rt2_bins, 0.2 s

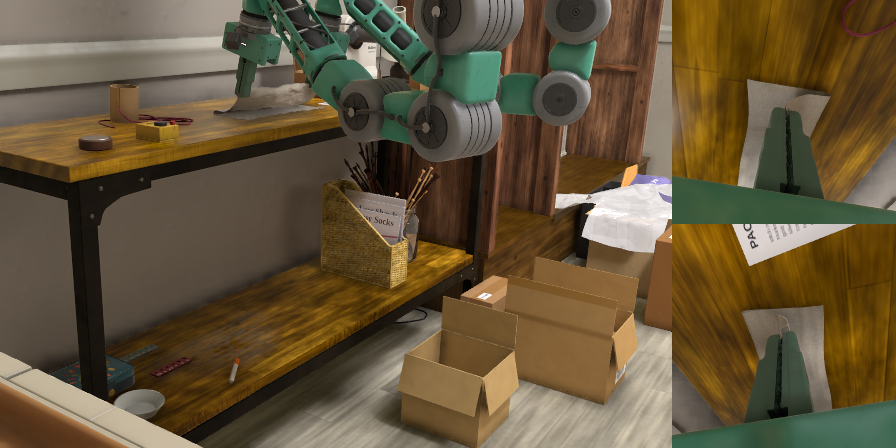R 537 -109 821, 25 0 -97, -97 1 -25, 1. L 538 118 821, 25 -1 -97, 97 -1 25, 1. Base. Camera -506 1274 1024, 55 -79 -28, -82 -58 3

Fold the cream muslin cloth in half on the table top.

0 123 128 121 127 134 127 254 123 128 121 128 134 128 255 128 128 128
